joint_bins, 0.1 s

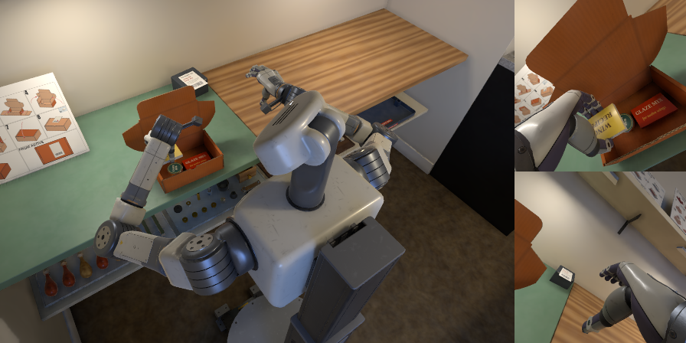R joints 37 53 -28 129 14 -69 52, 591 -253 1090, 64 0 -77, 77 0 64, 92, tips 15 -7 124, 21 100 125, 4 101 125, -13 101 122, -27 97 106. L joints 55 26 -46 108 32 -99 48, 584 107 981, 0 0 -100, -100 4 0, 53, tips 14 -12 124, 21 -79 125, 4 -80 125, -12 -80 122, -27 -76 109. Torso joints 683. Base. Camera -243 343 1873, 51 -38 -77, -57 -82 3

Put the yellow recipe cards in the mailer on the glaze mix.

128 128 128 128 128 128 128 244 128 128 128 128 128 128 128 128 128 128 128 128 128 128 128 130 117 122 121 122 127 132 100 128 128 128 128 128 128 128 128 128 128 128 128 128 128 128 128 128 128 128
